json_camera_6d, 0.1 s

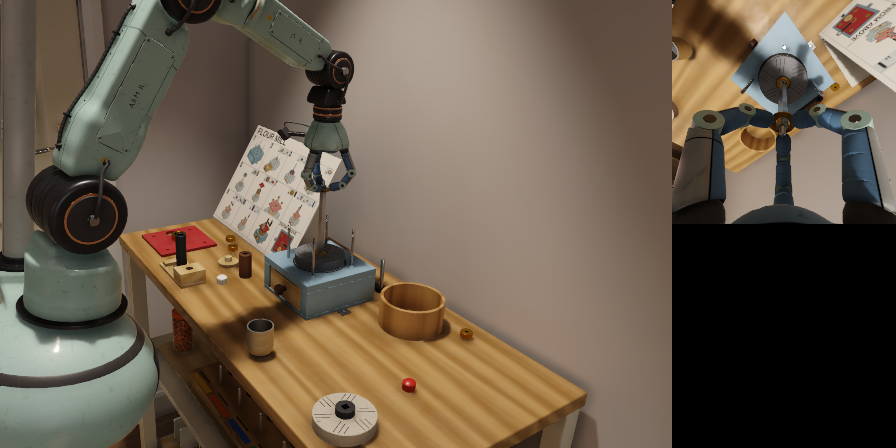R -25 -74 1277, -5 93 36, 62 -26 74, 23, tips 0 -21 133, 16 9 133, -16 9 133. Base. Camera 641, 5 -93 -36
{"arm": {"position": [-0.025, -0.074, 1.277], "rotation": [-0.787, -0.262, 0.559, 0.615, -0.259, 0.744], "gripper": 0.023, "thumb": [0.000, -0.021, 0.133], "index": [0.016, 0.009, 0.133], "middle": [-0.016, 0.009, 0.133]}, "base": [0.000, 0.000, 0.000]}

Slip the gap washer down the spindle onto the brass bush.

{"arm": {"position": [-0.027, -0.058, 1.282], "rotation": [-0.787, -0.262, 0.559, 0.615, -0.258, 0.745], "gripper": 0.008, "thumb": [0.000, -0.017, 0.131], "index": [0.010, 0.006, 0.129], "middle": [-0.011, 0.006, 0.129]}, "base": [0.000, 0.000, 0.000]}
